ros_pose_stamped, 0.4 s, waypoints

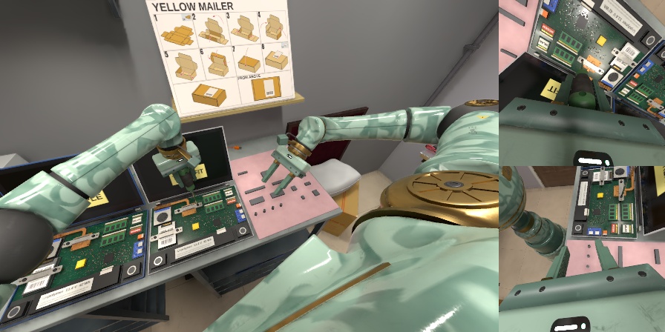R 333 -295 164, 0 71 -71, 100 -1 0, 49. L 500 -84 173, 0 0 -100, -3 100 0, 33. Base. Head -36 46. Camera 111 -47 587, 56 -41 -72, -59 -81 0
right_pose: {position: {x: 0.3328, y: -0.2949, z: 0.1637}, orientation: {x: -0.656, y: -0.651, z: -0.270, w: 0.269}}
right_gripper: {position: 0.0488}
left_pose: {position: {x: 0.5003, y: -0.0842, z: 0.1734}, orientation: {x: -0.016, y: 1.000, z: -0.002, w: 0.001}}
left_gripper: {position: 0.0333}
base: {forward: 0.0000, left: 0.0000, turn_left: 0.000}
head: {pan: -0.627, tilt: 0.803}

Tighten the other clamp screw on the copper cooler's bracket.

right_pose: {position: {x: 0.3329, y: -0.2951, z: 0.1636}, orientation: {x: -0.656, y: -0.651, z: -0.270, w: 0.269}}
left_pose: {position: {x: 0.5004, y: -0.0840, z: 0.1729}, orientation: {x: 0.436, y: 0.900, z: -0.007, w: 0.000}}
left_gripper: {position: 0.0234}
head: {pan: -0.624, tilt: 0.803}
